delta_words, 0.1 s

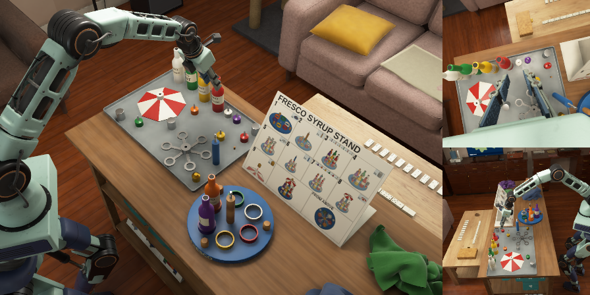R -41 972 1129, 27 92 27, 71 0 -70, 39. Base. Camera 1184, -1 76 65, 100 1 0

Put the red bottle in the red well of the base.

R right 1 down 3 away 39 tipaway 2 ccw 2 tipright 1
